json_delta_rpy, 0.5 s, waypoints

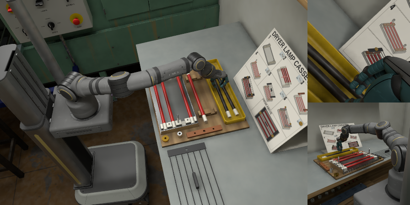R 696 -1 59, 0 1 -100, 100 7 0, 15, tips 12 25 105, 19 52 106, 6 53 105. Base. Camera 460 -816 1009, -6 63 -78, 99 -8 -13

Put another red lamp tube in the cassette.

{"arm": {"position": {"x": -103.4, "y": -10.5, "z": 16.8}, "rotation": {"roll": 0.0, "pitch": 0.1, "yaw": 0.0}, "grip": 0.26, "thumb": {"thumb_x": 0.0, "thumb_y": -2.0, "thumb_z": 0.0}, "index": {"index_x": 1.0, "index_y": 4.0, "index_z": 0.0}, "middle": {"middle_x": 0.0, "middle_y": 2.1, "middle_z": 0.1}}, "base": {"forward": 0.2, "left": -0.1, "turn_left": 0.0}}
